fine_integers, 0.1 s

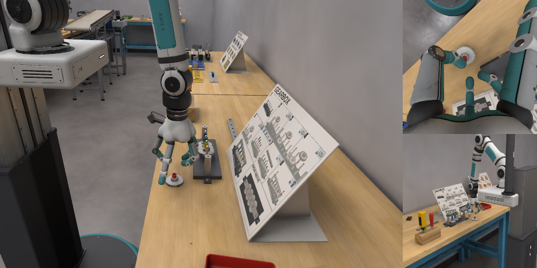R 429 -88 925, 0 0 -100, 100 2 0, 32, tips 0 -24 133, 111 -36 131, 14 19 133, -14 19 133, -112 -36 130. Base. Camera 481 -791 1372, 2 90 -44, 100 -1 3
42915,-8762,92454,-21921,-22467,-26,3163,0,-2406,13274,11138,-3632,13055,1448,1923,13284,-1363,1891,13273,-11174,-3621,13022,0,0,0

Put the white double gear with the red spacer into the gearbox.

42160,-9701,90828,-21938,-22498,55,3229,0,-2371,13250,11357,-3698,12838,1476,1949,13237,-1393,1917,13247,-11306,-3685,12892,-3,-3,-1
